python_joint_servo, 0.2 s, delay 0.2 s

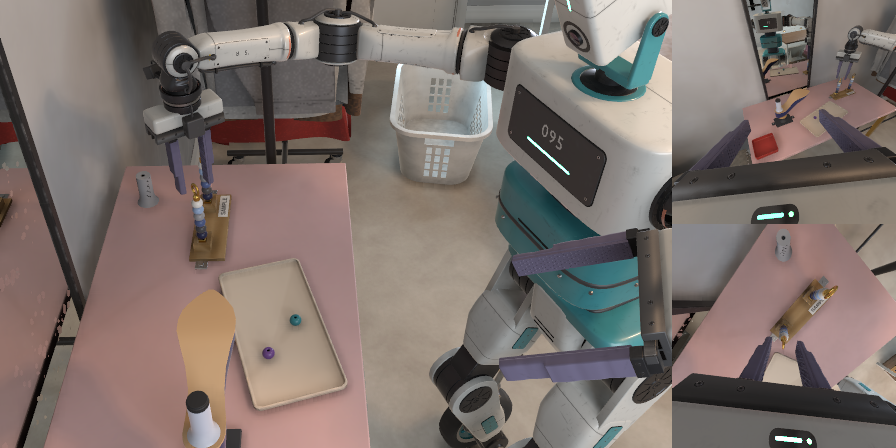R joints 88 42 -76 51 -99 99 87, 591 -411 951, 0 0 -100, -98 -19 0, 44. L joints 32 70 23 122 -74 86 5, 416 288 1227, 66 -57 -48, -63 -77 5, 128. Torso joints 348. Base. Camera 793 652 1774, -32 -68 -66, -91 41 1
right.servo_j([1.536, 0.733, -1.334, 0.889, -1.726, 1.719, 1.521])
right.gripper.move(0.044)
left.servo_j([0.563, 1.216, 0.407, 2.135, -1.289, 1.494, 0.091])
left.gripper.move(0.128)
torso.move(0.348)
base.move(0.000, 0.000, 0.000)

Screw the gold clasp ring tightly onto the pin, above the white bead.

right.servo_j([1.603, 0.806, -1.328, 1.073, -1.730, 1.796, 1.459])
